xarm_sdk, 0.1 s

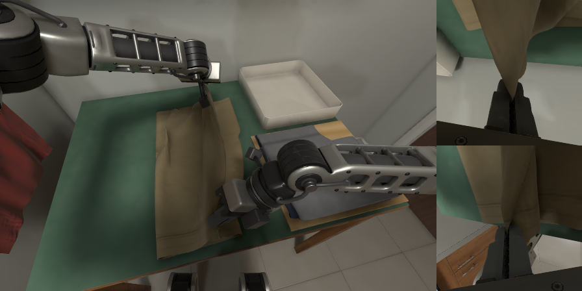R 233 5 866, -16 62 -77, 19 -75 -64, 3. L 659 45 906, 69 -4 -72, 6 100 0, 3. Base. Head 0 53. Camera 115 0 1274, 61 0 -79, 0 -100 0
right.set_servo_cartesian([233.1, 4.6, 865.6, -140.4, 0.2, 14.3])
right.set_gripper_position(23)
left.set_servo_cartesian([659.0, 44.8, 905.7, -179.9, 44.0, 176.7])
left.set_gripper_position(25)
base.move(0.0, 0.0, 0.0)
head.move(0.0, 52.6)

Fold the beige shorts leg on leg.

right.set_servo_cartesian([232.0, 13.9, 875.8, -141.9, 0.1, 14.3])
right.set_gripper_position(0)
left.set_servo_cartesian([656.1, 58.6, 920.8, -179.9, 43.5, 178.2])
left.set_gripper_position(14)
head.move(0.1, 52.5)
